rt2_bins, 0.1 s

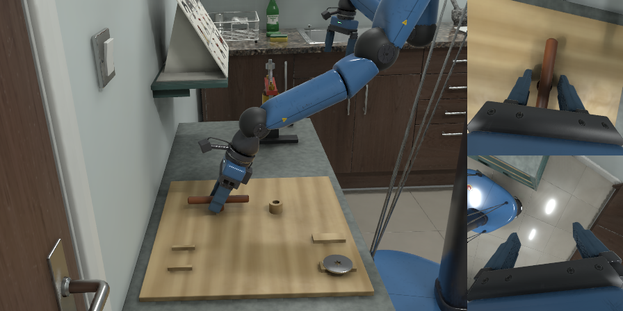R 307 -412 1031, 15 1 -99, 72 -69 11, 94. L 595 406 835, 45 8 -89, 18 -98 0, 47. Base. Camera 335 1395 1408, 19 -89 -40, -98 -19 -4

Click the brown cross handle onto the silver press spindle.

0 128 128 128 128 128 128 0 128 128 128 128 128 129 211 128 128 128
